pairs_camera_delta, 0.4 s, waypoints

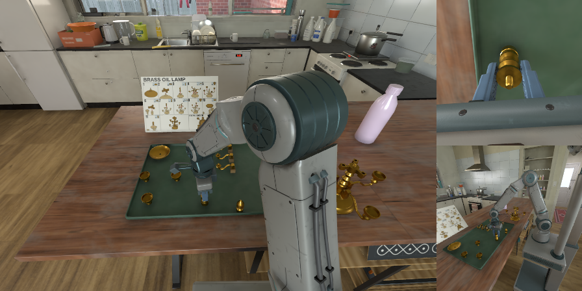R -51 176 698, 0 76 65, -18 -64 75, 29. Base. Camera 1541, 0 -76 -65

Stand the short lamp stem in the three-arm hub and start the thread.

position x=+5 y=-21 z=-17 rotation rx=+0.0 ry=-0.1 rz=+0.1 grip=-29 | base forward=+0 left=+0 turn_left=+0.0
